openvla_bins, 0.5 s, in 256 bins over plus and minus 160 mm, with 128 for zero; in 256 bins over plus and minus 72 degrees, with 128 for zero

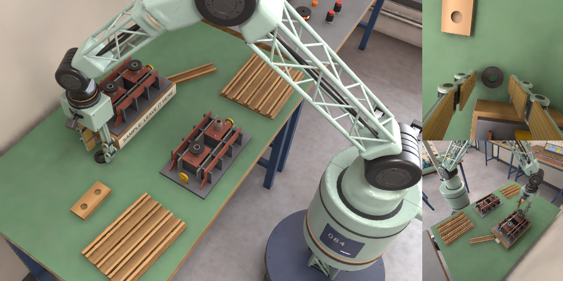R -350 26 1387, -3 60 80, -84 -45 31, 66. Base. Camera 2001, 3 -60 -80

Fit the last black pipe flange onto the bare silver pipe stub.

128 136 139 128 128 128 95 128 128 128
